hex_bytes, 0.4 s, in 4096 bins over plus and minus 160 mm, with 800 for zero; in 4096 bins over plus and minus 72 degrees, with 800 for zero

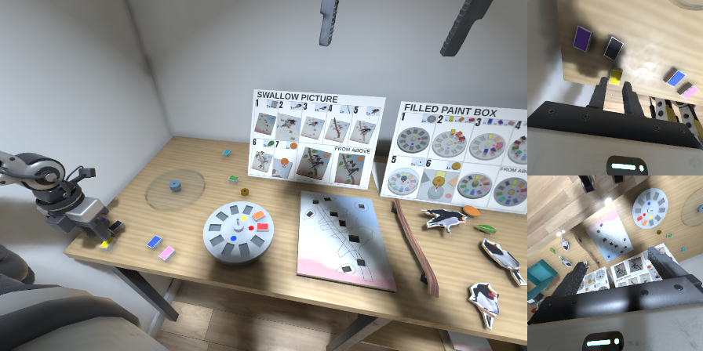R 127 35 257, 0 100 0, -91 0 42, 110. L -415 454 283, 1 100 0, 98 -1 -18, 28. Base. Head 25 42. Camera 510, 0 67 74, 100 0 0

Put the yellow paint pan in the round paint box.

8008008008008008000007FB7FE834800800800BF6800800800800800
